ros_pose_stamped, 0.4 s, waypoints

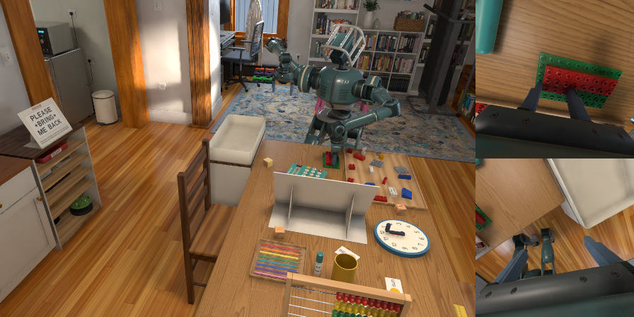R 321 -266 1054, 0 0 -100, 0 -100 0, 110. L 483 162 772, -4 1 -100, -94 -34 3, 47. Base. Camera 2262 609 1768, -74 -46 -49, -53 85 1
right_pose: {position: {x: 0.3206, y: -0.2660, z: 1.0542}, orientation: {x: -1.000, y: 0.000, z: 0.000, w: 0.000}}
right_gripper: {position: 0.1100}
left_pose: {position: {x: 0.4829, y: 0.1622, z: 0.7721}, orientation: {x: 0.819, y: -0.574, z: -0.021, w: 0.006}}
left_gripper: {position: 0.0465}
base: {forward: 0.0000, left: 0.0000, turn_left: 0.000}

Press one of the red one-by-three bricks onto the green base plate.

right_pose: {position: {x: 0.3205, y: -0.2660, z: 1.0544}, orientation: {x: -1.000, y: 0.000, z: 0.000, w: 0.000}}
left_pose: {position: {x: 0.4814, y: 0.1635, z: 0.7698}, orientation: {x: 0.822, y: -0.569, z: -0.019, w: 0.007}}
left_gripper: {position: 0.0368}
base: {forward: 0.0000, left: -0.0001, turn_left: 0.000}
